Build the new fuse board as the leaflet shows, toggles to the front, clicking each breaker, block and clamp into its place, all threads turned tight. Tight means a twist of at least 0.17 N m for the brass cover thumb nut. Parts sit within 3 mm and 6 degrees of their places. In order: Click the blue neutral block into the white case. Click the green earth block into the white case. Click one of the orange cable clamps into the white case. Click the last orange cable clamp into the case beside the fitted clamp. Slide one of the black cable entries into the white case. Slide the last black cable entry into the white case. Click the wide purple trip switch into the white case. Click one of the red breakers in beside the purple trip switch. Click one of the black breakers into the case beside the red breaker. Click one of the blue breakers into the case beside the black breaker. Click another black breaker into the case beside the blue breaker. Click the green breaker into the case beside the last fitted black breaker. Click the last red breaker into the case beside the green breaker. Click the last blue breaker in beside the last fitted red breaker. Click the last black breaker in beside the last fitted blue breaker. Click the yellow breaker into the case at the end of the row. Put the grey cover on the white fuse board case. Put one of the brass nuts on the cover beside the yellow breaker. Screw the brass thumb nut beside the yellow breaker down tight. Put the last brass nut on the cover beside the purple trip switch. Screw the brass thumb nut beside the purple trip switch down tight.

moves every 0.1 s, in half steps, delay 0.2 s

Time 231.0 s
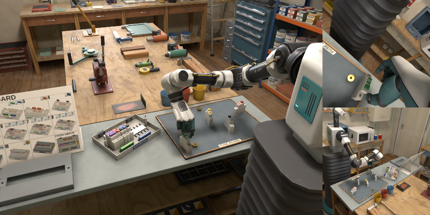C532 R521673485500600500546500411037t515511624i515582625m507543574r490540566l479539559e584628520

R500536497
R500524497
R500512497
hold
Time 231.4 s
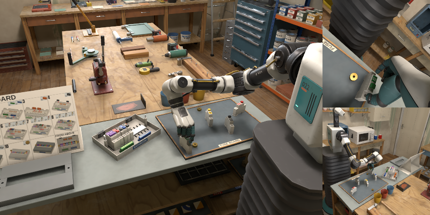C532 R522681485500600500544500410037t515511624i515582625m507543574r490540566l479539559e585633516

hold
hold
Rt500505500i500495500
hold
Ri500495500
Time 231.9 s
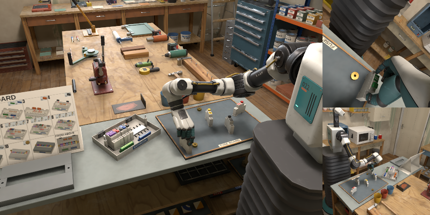C532 R522683485500600500544500410037t515511624i515582625m507543574r490540566l479539559e585635515

Rt500504500i500495500
Rt500504500i500495500
Rt500504500i500495500
Rt500502500i500497500
